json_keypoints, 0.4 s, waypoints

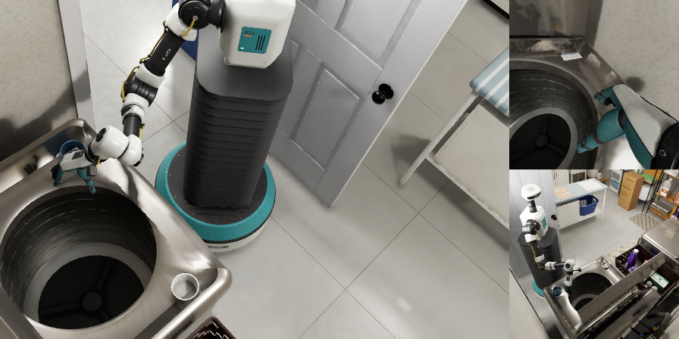R 458 -496 82, 27 -1 -96, -18 -98 -4, 93, tips 15 -7 125, 21 101 126, 4 101 125, -12 102 122, -28 100 104. Camera 1256 -222 1641, -50 15 -86, 0 99 17
{"arm": {"points": [424.8, -494.1, 197.5, 468.2, -440.1, 84.3, 447.3, -551.3, 79.9], "thumb": [15.2, -7.3, 124.5], "index": [21.0, 100.7, 125.8], "middle": [4.0, 101.2, 125.3], "ring": [-12.5, 101.7, 121.6], "little": [-28.1, 100.5, 104.3]}}

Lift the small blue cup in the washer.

{"arm": {"points": [299.8, -503.0, 196.6, 358.5, -486.2, 78.9, 323.9, -591.2, 100.5], "thumb": [15.1, -6.8, 124.1], "index": [21.1, 100.6, 125.2], "middle": [4.0, 101.0, 125.3], "ring": [-12.6, 101.7, 121.6], "little": [-28.1, 101.4, 104.2]}}
